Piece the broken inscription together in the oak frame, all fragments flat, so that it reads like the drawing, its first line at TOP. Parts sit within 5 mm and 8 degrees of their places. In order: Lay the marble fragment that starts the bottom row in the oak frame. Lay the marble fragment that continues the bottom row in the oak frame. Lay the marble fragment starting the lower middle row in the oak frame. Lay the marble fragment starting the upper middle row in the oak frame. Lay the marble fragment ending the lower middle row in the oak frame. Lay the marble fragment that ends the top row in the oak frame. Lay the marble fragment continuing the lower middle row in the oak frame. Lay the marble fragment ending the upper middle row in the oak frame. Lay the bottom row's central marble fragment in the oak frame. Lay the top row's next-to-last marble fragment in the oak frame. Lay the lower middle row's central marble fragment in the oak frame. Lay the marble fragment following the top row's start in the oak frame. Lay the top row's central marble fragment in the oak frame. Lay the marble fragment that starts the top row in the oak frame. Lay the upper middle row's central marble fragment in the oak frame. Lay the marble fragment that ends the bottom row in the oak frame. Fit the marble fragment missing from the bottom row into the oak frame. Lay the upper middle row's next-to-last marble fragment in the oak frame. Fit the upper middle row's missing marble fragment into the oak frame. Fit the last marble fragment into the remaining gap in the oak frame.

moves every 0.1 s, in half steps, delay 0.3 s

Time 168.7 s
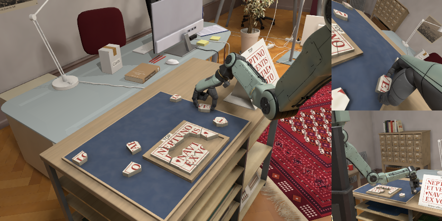C533 R535690540500600500408500539033t519520649i519592650m508552589r487549579e584633449

Rm500500496r500500497
Rm500500496r500500497
R500496500
R500492500m500500496r500501497
R500478500
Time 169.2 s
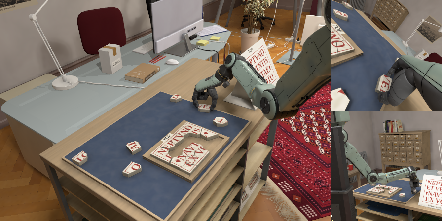C533 R535690540500600500408500539032t520520649i519591650m508552583r487549574e584633449

R500458498m500501497r500501497
R497446487500494500500
R488450466500482500500m500501498r500501498
R471464433500466500500
R457482399498450500500m500501499r500502499
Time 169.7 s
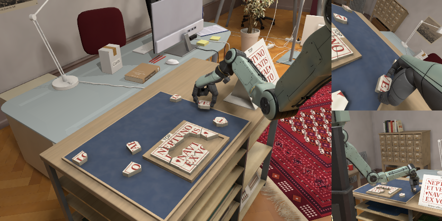C533 R535684540500600501408500539032t520520649i519591650m508552578r487550569e584633449

R447494378498438500500
R445498371498434500500
R446500367498432500500
R444500367498432501500
R445502369496432501500
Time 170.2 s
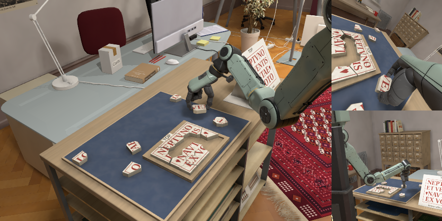C533 R525677515500600501400500497033t520520649i519591650m508554576r487552568e582636442

R447506372496434499500
R455512390496444499500
R466520422498458501500
R480520454498476501500
R492514482498490500500
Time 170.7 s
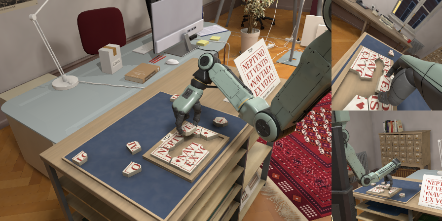C533 R511678480500600501421501439033t520520649i519591650m508554576r487552568e576639432

R499508496
hold
hold
hold
hold
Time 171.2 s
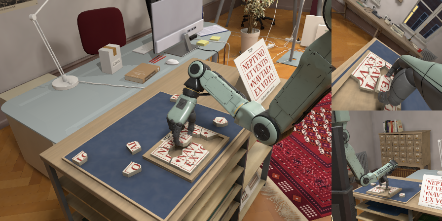C533 R507682471500600500431500427033t520520649i519591650m508554576r487552568e574640429

hold
R498500500498500500500
hold
R498502500
hold
R500504500
R500508500
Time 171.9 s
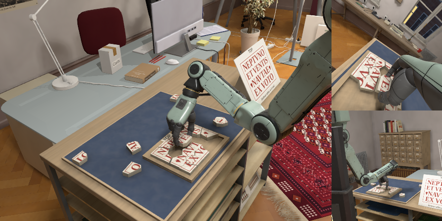C533 R507682471501600499431500427033t520520649i519591650m508554576r487552568e573640429

R500510498
R500510498
R500510500
R500512500
R500512498
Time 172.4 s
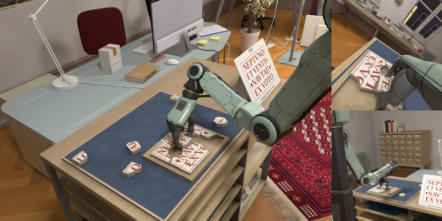C533 R507684471500600499431500427033t520520649i519591650m508554576r487552568e573640429

R499510498
R499506498
Rt500519497
R500500500
R500500500
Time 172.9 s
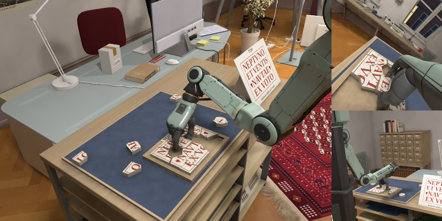C533 R507687471501600499431500427033t520520649i519591650m508554576r487552568e574640428

hold
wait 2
R500500500t500509499i501491499
R500502500t501500500i500499500
Rt500499500i500501500
hold
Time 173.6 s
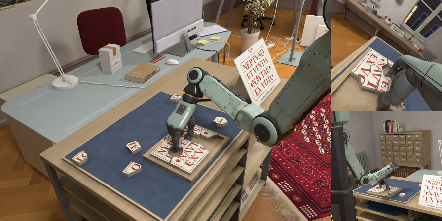C533 R507688471500600499431500427033t519520649i519591650m508554576r487552568e574640428

Rt499500500i500501500
Rt500499500i500501500
R500494500t500497500i500503500
R499486498500498500500i500502500
R491472494t500496500i500505500m500499503r500499503
R477462486500498500500t500494500i500506500m500500507r500498506
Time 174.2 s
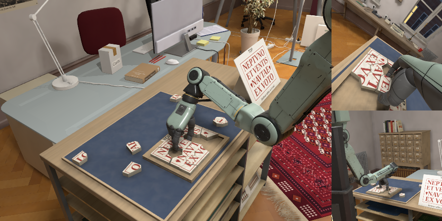C533 R507688471501600499431500427037t519518649i519593650m508554576r487552568e574640428

R441466465500494500500t500496500m500500507r500499506
R405478444500488500500m500500507r500499507
R387490433500486500500m500500506r500499506
R379496429500488502500m500499506r500498505
R380500427500488502500
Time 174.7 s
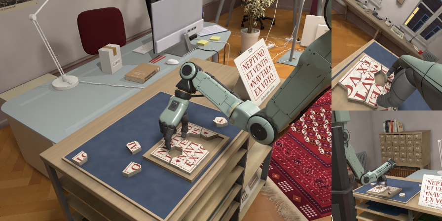C533 R497680465500600499434500425046t519512649i519600650m508553583r487550573e570639429

R386502429500486502500
R405506442501490502500
R428510458501494504500
R460510478499496504500
R489508493
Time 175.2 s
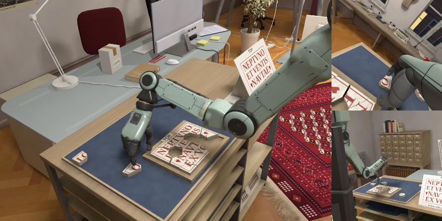C533 R466680446501600500445500417046t519511649i519601650m508552589r487548579e551632428

hold
R501502502
hold
hold
hold
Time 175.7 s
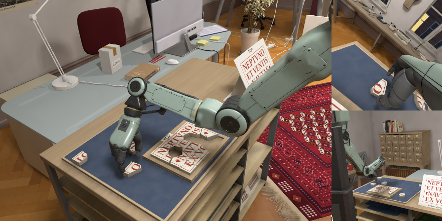C533 R458682442500600500447500415046t519511649i519601650m508552589r487548579e545628428

hold
R500508500
R500518500
R500524500
R500526500t500502500i500499500
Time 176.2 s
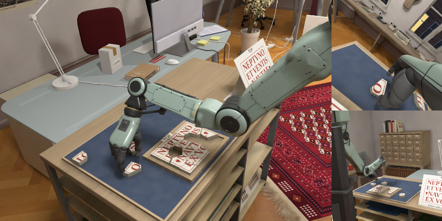C533 R458682442500600500447500416046t519511649i519601650m508552589r487548579e545628428

R500524500
R500518500t501507500i501494500m500500498r500500499
R500510500t500503500i500498500m499500500r500500501
R500506500t500505500i500495500
Rt500506500i500494500m500500501r500500501
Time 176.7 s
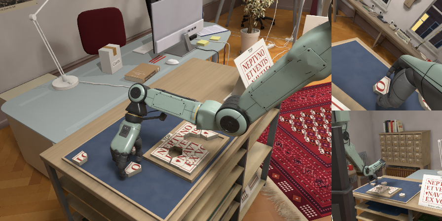C533 R458689442500600500447500415044t519513649i519600650m508552589r487548579e545628428

Rt500504500i500491500
Rt500499500i500499500
Rt501506499i501494499m500500499r500500499
Rt501514498i502488498m500500496r500500496
Rt501519497i502483497
Rm500500496r500500496
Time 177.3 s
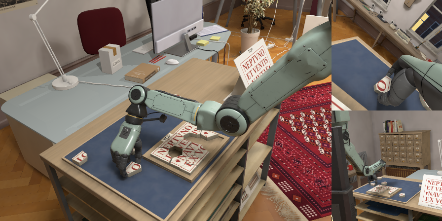C533 R458690442500600500446500416037t519517649i519594650m508552589r487548580e545628428

Rt501519497i502482497m500500496r500500497
Rm500500496r500500497
R500494500m500500496r500500497
R500486500m500500496r500501497
R500470500
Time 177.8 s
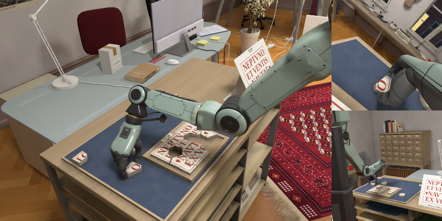C533 R458690442500600500446500416034t520520648i520593650m508552583r487548574e545628428

R502456500m500500497r500501497
R504450501500504500500
R507456504500510500500m500501498r500501497
R518470509500522500500
R532486512498534500500
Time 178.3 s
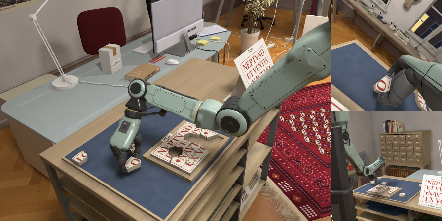C533 R458682442499600500446500416034t520520648i520593650m508552578r487550570e545628428

R545496517498550500500m500501499r500502499
R556500524500564498500
R565500528500574498500
R571500530500582500500
R575500531500586500500
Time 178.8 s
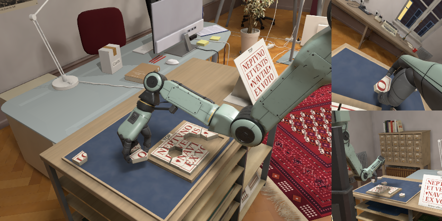C533 R467677446500600499421499438034t520520648i520593650m508554576r487551567e556635424

R577500531502586500500
R573502530502584499500
R569502529500582498500
R567500529500580498500
R567502531502578499500
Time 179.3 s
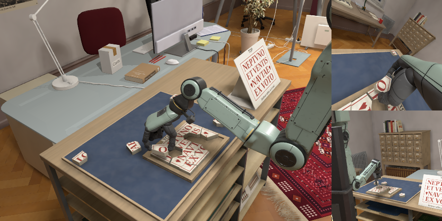C533 R487677454499600499401499514035t520520648i520593650m508554576r487552567e582645408

R565502528502576499500
R565500528500576498500
R565500528501576496500
R567502531501580496500
R571502532501584496500
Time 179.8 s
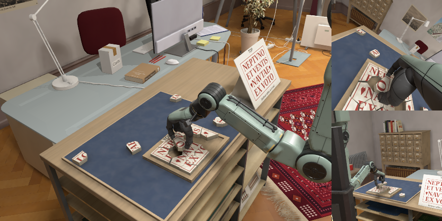C533 R505677462498600499437499578035t520520648i520593650m508554576r487552567e596647398

R572502532501584496500
R572502532500584498500
R569500529499582498500
R561500527499574496500
R548506522499558496500
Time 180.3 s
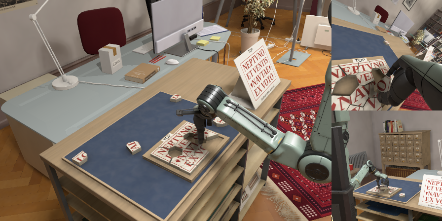C533 R525677471498600500511500599035t520520648i520593650m508554576r487552567e597647397

R536510515499542496500
R522514510499526496500
R511520505499514498500
R503516503
R500510500
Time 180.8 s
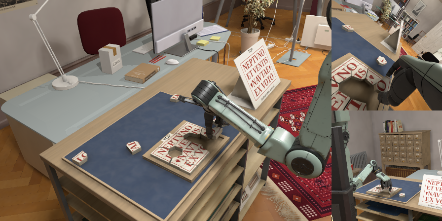C533 R539678477499600500562500578035t520520648i520593650m508554576r487552567e591647402

hold
hold
hold
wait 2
R500502500
R500504498502498499500
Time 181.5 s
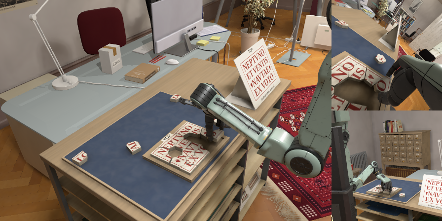C533 R540682477500600500565500576035t520520648i520593650m508554576r487552567e590647402

R502506499
R502508499500500500500
R500510500
R500510500
R500510500
R502512500
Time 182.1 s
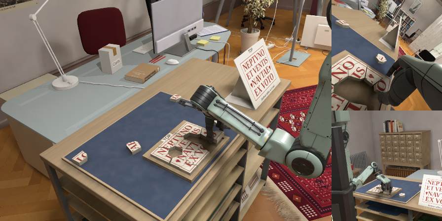C533 R540683477500600501565499576035t520520648i520593650m508554576r487552567e591647401

R501508502
R501504502
R501502502
hold
R500500500
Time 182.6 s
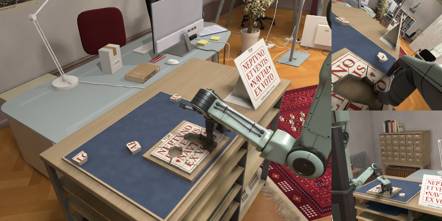C533 R540686477500600501565499576035t520520648i520593650m508554576r487552567e591647401

R500500500
R500500500
R500500500
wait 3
R500500500t501509499i501491499
R500502500t499500500i500499500
Rt500499500i500501500
hold
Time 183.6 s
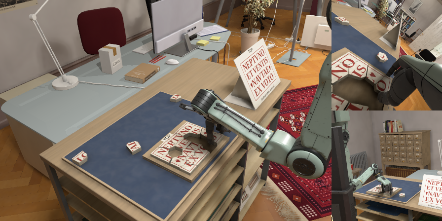C533 R540687478500600501565499576035t520520648i520593650m508554576r487552567e591647401

Rt500499500i500501500
R500498500i500501500
R500494500t500498500i500502500
R500486500t500502500i500499500m500498514r500496513
R496472499t500506500i500495500m500498513r500496512
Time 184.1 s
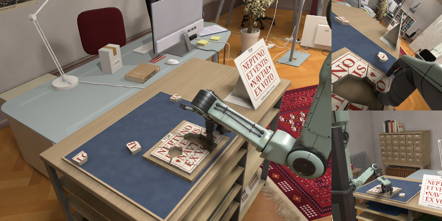C533 R540687478500600501565499576038t520517649i520595650m508554576r487552567e591647401

R488462497500496500500t501513499i501488499m500499507r500498507
R470464497500490500500t500501500i500499500m500501504r500500503
R448474494500482500500
R418482490500472500500
R392486486500464500500
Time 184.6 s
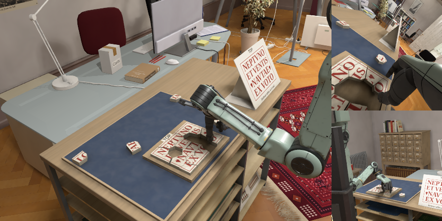C533 R539681478500600501564499577030t520522649i520590650m508552588r487548578e590647402

R374486484500458500500
R364484483498454500500t500499500
R360482482498452501500
R360480482499452504500
R361478480500452502500
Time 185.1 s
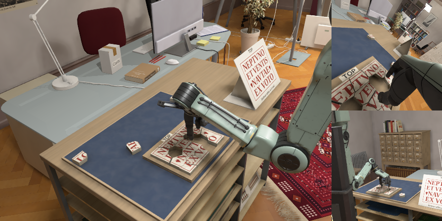C533 R515676474501600501540499592034t520520649i520593650m508553590r487548579e579645406

R361478480500452502500
R360478482499452504500
R360478484499452504500
R360480482500452502500
R362482483500452502500
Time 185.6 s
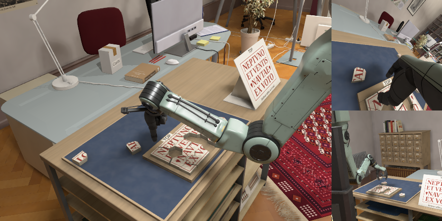C533 R476670469501600501495499600035t520519649i520593650m508553590r487548580e559639411

R364484483499452504500
R368486484499454504500
R382490486499460504500
R394492489499464504500
R412494491499468504500
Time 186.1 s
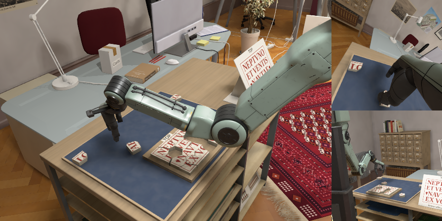C533 R438665464501600500451501587035t520519649i520593650m508553590r487548580e536626416

R430494493499474504500
R452498494501484504500
R474498498501492502500
R490500500500496502500
hold
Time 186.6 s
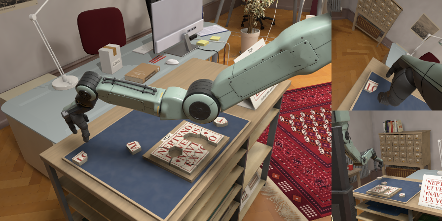C533 R410663460501600500426501567035t520519649i520593650m508553590r487548580e518608420

hold
hold
hold
R500502502
R500510502e500508500
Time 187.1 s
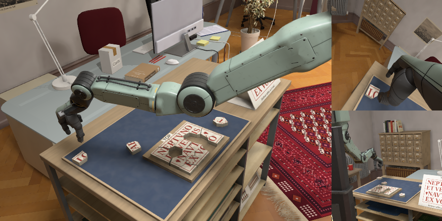C533 R407663460500600500423500564035t520519649i520593650m508553590r487548580e516604420

R500524500e500526500
R500540500e500540500
R500550500e500544500
R500552500e500542500
R500544500e500540500
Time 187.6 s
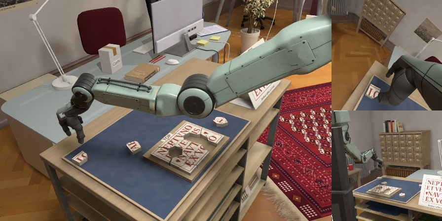C533 R407666460500600500423500564035t520519649i520593650m508553590r487548580e516607421

R500538500e500540500
R500532500e500540500
R500522500e500538500
R500508500
hold
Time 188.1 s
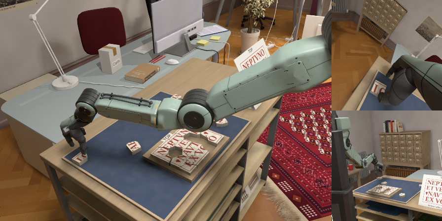C533 R407679460500600500423500564035t520519649i520593650m508553590r487548580e516618421

hold
hold
hold
R500510500
R500518500
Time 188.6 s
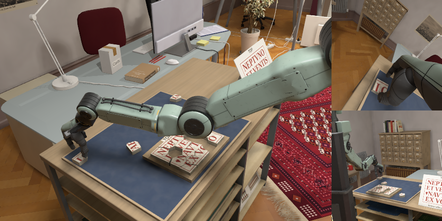C533 R407682460500600500423500564035t520519649i520593650m508553590r487548580e516623421

R500524500
R500528500t500502500i500499500
R500526500i500498500
R500520500t500507499i500494499m500500498r500500498
R500512500t500502500i500498500m500500499r500500501
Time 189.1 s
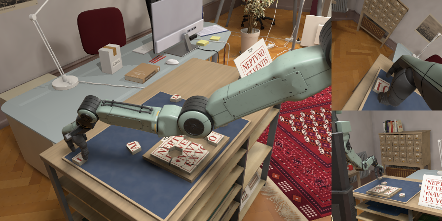C533 R407685460500600500423500564035t520519649i520593650m508553590r487548580e516623421

R500506500t500504500i500496500r500500501
Rt500506501i500494501m500500501r500500501
Rt500509500i501490500
Rt500503500i500497500r500500499
Rt500508498i501492498m500500497r500500497
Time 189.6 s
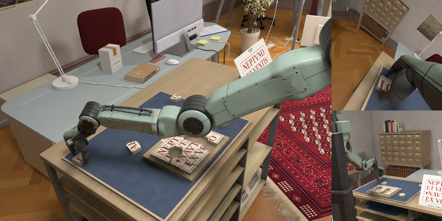C533 R407690460500600500423500564029t520523648i520589650m508553589r487548580e515622421

Rt501515496i502485496m500499496r500500496
Rt501516496
Rt501519496i502482496m500500496r500500496
Rm500500496
Rm500500496r500500497
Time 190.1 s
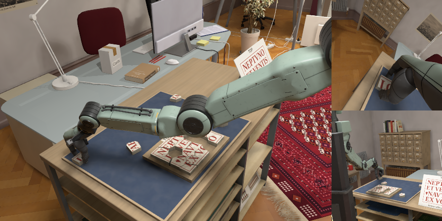C533 R407690460500600500423500564023t520527649i520585650m508552587r487548577e515622421

R500494500m500500496r500501497
R500486500
R500470500m500500496r500501497
R504456501500498500500
R518448509500488500500m500501497r500501497
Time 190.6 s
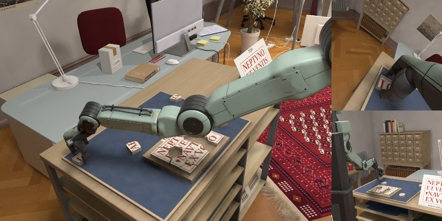C533 R407690460500600500423500564022t519528648i520585650m508552581r487549572e515622421

R537454515500476498500
R556472524499462498500
R569488529498452500500m500501499r499502499
R576496533498448500500
R581498532500446500500
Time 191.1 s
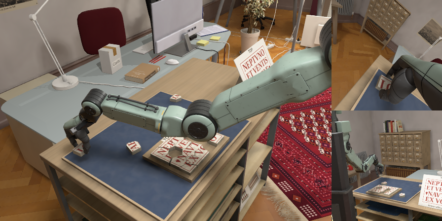C533 R411679461500600501417500556022t519528648i520585650m508553576r487550568e520628422

R582500534500442500500
R584502535498442500500
R588500538496440499500
R593500539499436498500
R597500540499434498500
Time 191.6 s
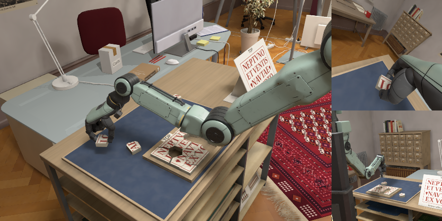C533 R431677470499600501401499510023t519528648i520585650m508554576r486552567e536639431

R601502541499432498500
R603502544499430498500
R597506542497432497500
R586514537497440497500
R558528524499460498500
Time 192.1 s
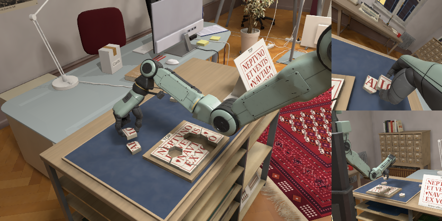C533 R457677481499600501413500451023t519528648i520585650m508554576r486552567e544639444

R529540509499482498500
R508544500
R502540500500498498500
R500528500
R500514500
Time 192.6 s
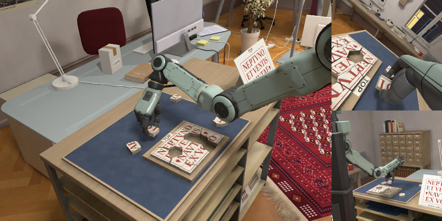C533 R475683489499600500442499418023t519528648i520585650m508554576r486552567e546634453

hold
R500500500
hold
hold
hold
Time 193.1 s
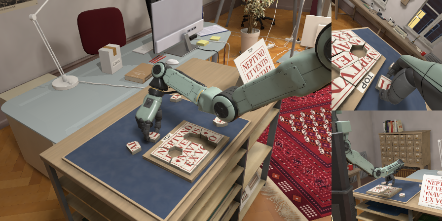C533 R476690489500600500443500418023t519528648i520585650m508554576r486552567e546634453

R500500498t501511498i502489498
R500502498t500502500i500498500
Rt500499500i500501500
hold
Rt500499500i500501500
hold
R500494500t500496500i500504500
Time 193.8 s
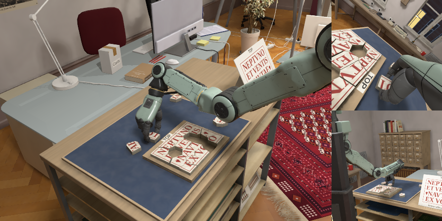C533 R476690488500600500443500418025t519526649i519587650m508554576r486552567e546634453

R500486500t500498500i500502500m500499503r500499502
R500474500t500496500i500504500m500499505r500498504
R500464500500502500500t500496500i500503500m500499508r500499506
R500468500500506500500i500503500m500499508r501499506
R500478500500512500500m500500507r501499506
R502488500500526500500m500500505r500499505
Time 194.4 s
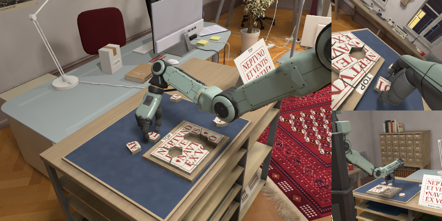C533 R476686489500600500443500418030t519522649i519591650m508553579r486551570e546634453

R500496500500542500500m500500504r500498505
R500500500500560500500r500499503
R500500500500574500500
R502500499500578500500
R500500498500578500500
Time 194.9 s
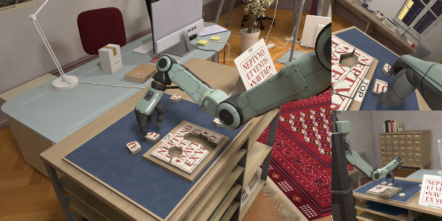C533 R475681489500600500423500436034t519519649i519593650m508552589r486549579e550639450

R500502500500578502500
R500502500502578500500
R498500500502576500500
R498500500502572500500
R500502500500570498500
